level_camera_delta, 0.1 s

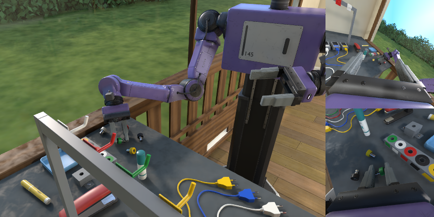R -152 529 679, 23 64 -73, -96 0 -30, 29. L 259 283 585, -100 7 0, -2 -27 96, 94. Camera 548, 0 51 86, 100 1 0

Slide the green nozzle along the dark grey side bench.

R504499496500500500490 L497502501500502499487
